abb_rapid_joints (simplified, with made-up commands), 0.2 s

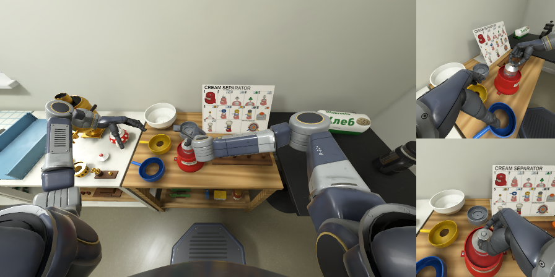R joints 10 76 -106 96 23 -68 139, 505 95 184, 20 54 -82, 94 -35 0, 14, tips 15 26 124, 15 66 125, 7 45 62, -10 42 56, -22 42 51. L joints 58 54 -41 64 84 -101 -29, 488 331 229, -32 -48 -82, -83 55 0, 96, tips 15 12 123, 21 -106 124, 4 -106 125, -13 -107 122, -28 -104 102. Torso joints 596. Base. Head 0 52. Camera 109 2 710, 61 0 -79, 0 -100 0
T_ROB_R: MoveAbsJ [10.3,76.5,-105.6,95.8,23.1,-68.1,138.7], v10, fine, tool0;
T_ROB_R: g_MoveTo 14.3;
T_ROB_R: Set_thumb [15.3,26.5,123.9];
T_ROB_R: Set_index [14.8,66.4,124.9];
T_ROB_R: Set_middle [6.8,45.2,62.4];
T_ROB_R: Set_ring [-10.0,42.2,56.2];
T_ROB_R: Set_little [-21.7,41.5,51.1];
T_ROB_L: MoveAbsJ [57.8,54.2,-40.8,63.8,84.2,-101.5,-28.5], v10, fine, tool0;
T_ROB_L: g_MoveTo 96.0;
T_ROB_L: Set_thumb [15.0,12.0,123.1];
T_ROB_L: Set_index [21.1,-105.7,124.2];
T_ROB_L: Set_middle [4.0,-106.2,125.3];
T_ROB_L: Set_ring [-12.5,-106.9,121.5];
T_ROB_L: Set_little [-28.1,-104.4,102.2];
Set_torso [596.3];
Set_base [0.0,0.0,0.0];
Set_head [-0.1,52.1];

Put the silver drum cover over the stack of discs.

T_ROB_R: MoveAbsJ [10.3,75.9,-106.0,95.5,22.4,-67.8,138.9], v30, fine, tool0;
T_ROB_R: g_MoveTo 0.1;
T_ROB_R: Set_thumb [15.2,42.4,119.9];
T_ROB_R: Set_index [17.3,50.6,120.4];
T_ROB_R: Set_middle [6.8,45.3,62.4];
T_ROB_R: Set_ring [-10.0,43.2,55.3];
T_ROB_R: Set_little [-21.2,41.2,51.9];
T_ROB_L: Set_thumb [15.0,11.9,123.1];
T_ROB_L: Set_index [21.1,-105.6,124.2];
Set_base [0.0,-0.1,0.0];
Set_head [0.1,52.1];
